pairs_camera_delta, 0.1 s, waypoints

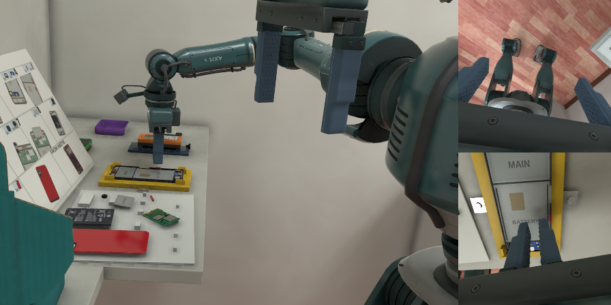R -161 10 1107, -8 95 31, -19 -32 93, 13. L 65 -48 477, -8 95 31, -44 -32 84, 110. Camera 421, 8 -95 -31

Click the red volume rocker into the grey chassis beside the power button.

R: position x=+3 y=+13 z=-51 rotation rx=+3.0 ry=-37.8 rz=-12.5 grip=+1 | L: position x=+0 y=+0 z=+0 rotation rx=+0.0 ry=-0.2 rz=-0.1
